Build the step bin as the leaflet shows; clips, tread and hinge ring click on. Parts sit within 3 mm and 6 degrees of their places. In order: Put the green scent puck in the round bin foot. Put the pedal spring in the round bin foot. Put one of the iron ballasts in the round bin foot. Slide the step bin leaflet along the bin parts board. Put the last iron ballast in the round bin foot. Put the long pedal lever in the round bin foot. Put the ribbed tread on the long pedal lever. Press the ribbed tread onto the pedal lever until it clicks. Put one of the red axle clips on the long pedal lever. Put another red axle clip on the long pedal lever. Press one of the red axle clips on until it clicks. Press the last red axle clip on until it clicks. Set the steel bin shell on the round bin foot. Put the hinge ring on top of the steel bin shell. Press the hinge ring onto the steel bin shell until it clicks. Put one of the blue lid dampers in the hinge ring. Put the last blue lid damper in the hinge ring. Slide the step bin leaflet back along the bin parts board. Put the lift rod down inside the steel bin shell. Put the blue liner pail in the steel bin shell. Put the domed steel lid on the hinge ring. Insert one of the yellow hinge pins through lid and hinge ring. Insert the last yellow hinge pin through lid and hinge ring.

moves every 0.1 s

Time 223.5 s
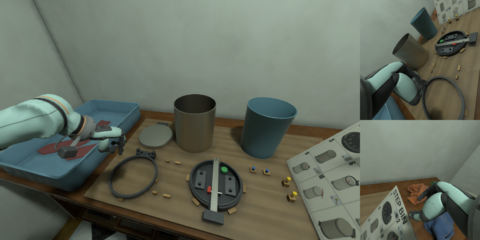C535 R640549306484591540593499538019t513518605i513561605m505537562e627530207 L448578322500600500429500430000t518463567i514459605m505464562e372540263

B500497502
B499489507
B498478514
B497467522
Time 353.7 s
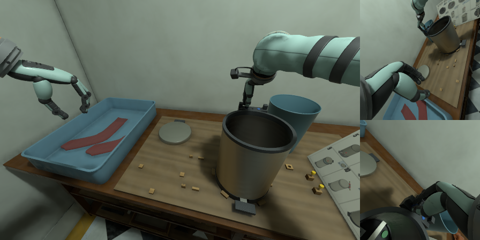C535 R556560357500600496529504596003t513530605i520545606m506547605e583518269 L438536314500600500429500430024t512479604i518443606m503443605e374539268

R501499497
hold
R501498498
hold
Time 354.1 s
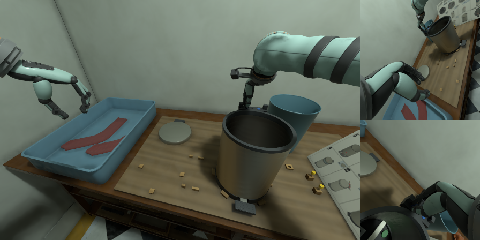C535 R556560357500600496529504596003t513530605i520545606m506547605e583518269 L438536314500600500429500430024t512479604i518443606m503443605e374539268

hold
R501502498
R501505498
R501503499
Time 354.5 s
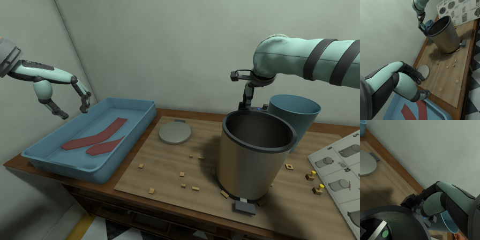C535 R556561357500600496529504596003t513530605i520545606m506547605e583519269 L438536314500600500429500430024t512479604i518443606m503443605e374539268

hold
Ri500499500m499497499
hold
Rt501504499m500498499
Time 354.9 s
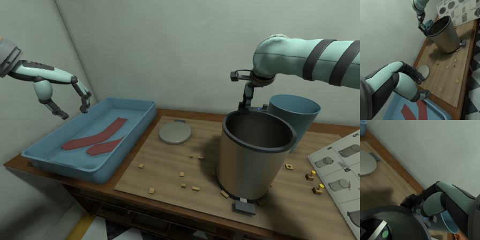C535 R556561357500600496529504596003t513530605i520544606m505547605e583519269 L438536314499600500429500430024t512479604i518443606m503443605e374539268

Rt500501500m501500500
Rt500499500i500501500m501501500
Rt500499500i500502500m500502500
Rt500498500i500503500m500503500
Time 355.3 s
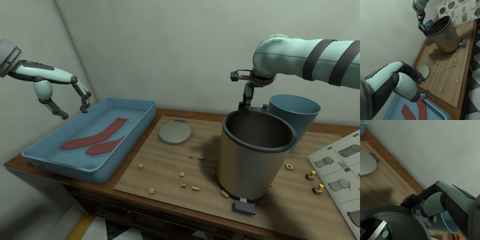C535 R556561357500600496529504596005t513528605i520544606m506548605e583519269 L438536314500600500429500430024t512479604i518443606m503443605e374539268

Rt500498500i500504500m500503500
Rt500495500i500509500m500506500
Ri501513500
Rt500497500i500513500m500505500
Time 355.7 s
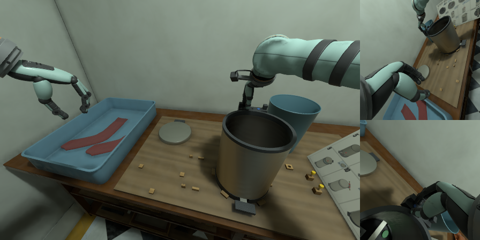C535 R556561357500600496529504596016t512524605i520552605m506553605e583519269 L438536314500600500429500430024t512479604i518443606m503443605e374539268

Ri500510499m499504500
Ri500507500
R501499498i500499501
Rt500500499i500496501
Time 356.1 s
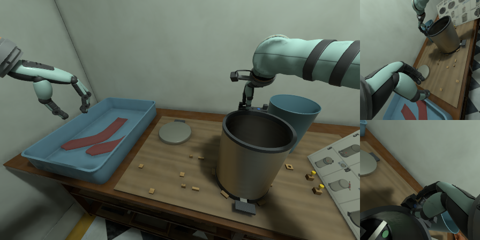C535 R556561357500600496529504596021t512524605i520559605m505556605e583519269 L438536314500600500429500430024t512479604i518443606m503443605e374539268

Rt501504499i500501500m501500500
Ri500502500m500498500
R501498498t500499500i500497500m500499501
R500490498t500498500m500499501
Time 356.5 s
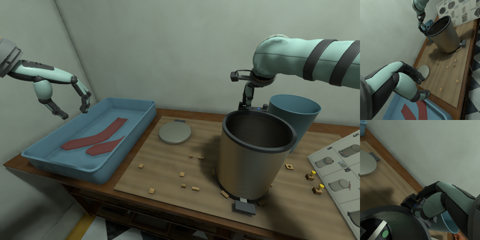C535 R556561357500600495529504596018t513526604i520558605m505555605e583519269 L438536314499600500429500430024t512479604i518443606m503443605e374539268

R500483498
R501482498
R501485498e493494500
R501490499
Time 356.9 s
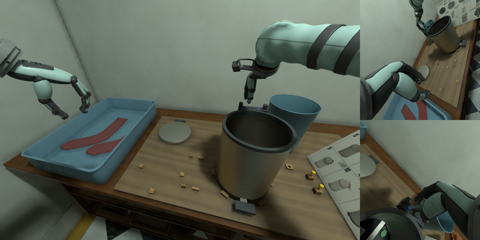C535 R556554357500600496529504596018t513524604i520554605m505555606e582516268 L438536314500600500429500430024t512479604i518443606m503443605e374539268

hold
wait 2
Rt500499501i500502501
Rt500492502i500510502m500506501
Rt500483502i499518502m500513502
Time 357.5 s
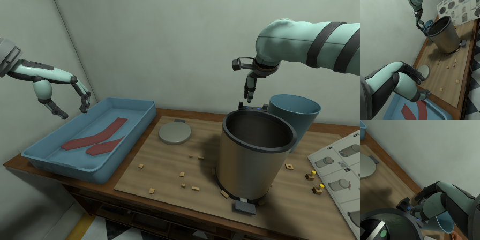C535 R556554357500600496529504596019t513523605i520556606m505555606e581516268 L438536314499600500429500430024t512479604i518443606m503443605e374539268

Rt500473499i498527499m499526501
Rt500473497i498522498m498528499
Ri499517497m498521498
Rm499512498
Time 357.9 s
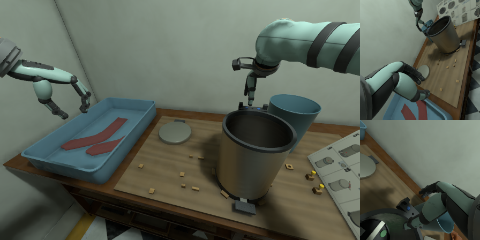C535 R556554357500600496529504596073t513497605i518583606m504582607e581516268 L438536314500600500429500430024t512479604i518443606m503443605e374539268

hold
hold
Rt500499500
B500497500
